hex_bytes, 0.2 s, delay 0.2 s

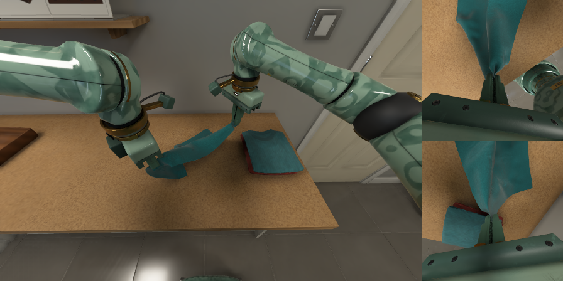R 83 287 376, -2 100 10, -59 -9 80, 3. L -144 286 204, 0 100 9, 60 7 -80, 3. Base. Head 0 46. Camera 1266, 0 72 70, 100 0 0

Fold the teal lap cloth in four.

85C75B6C279E7D5917F887BF7636ED85282D90BF77800800800800800
